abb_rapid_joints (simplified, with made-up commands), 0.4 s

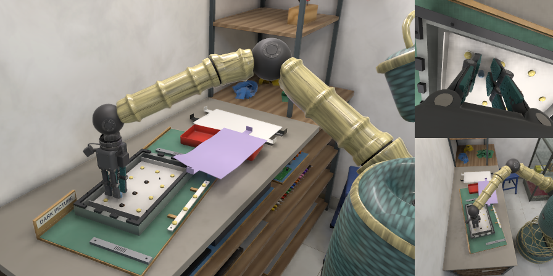R joints 122 7 50 77 -48 -68 37, 839 68 51, 0 1 -100, 21 -98 -1, 22. Torso joints 433. Camera 29 712 741, 52 -72 -46, -80 -59 1
MoveAbsJ [122.1,7.5,49.5,77.3,-47.6,-68.0,37.2], v10, fine, tool0;
g_MoveTo 21.8;
Set_torso [433.4];

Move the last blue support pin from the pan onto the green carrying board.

MoveAbsJ [121.8,7.4,49.2,77.7,-47.9,-67.3,37.4], v20, fine, tool0;
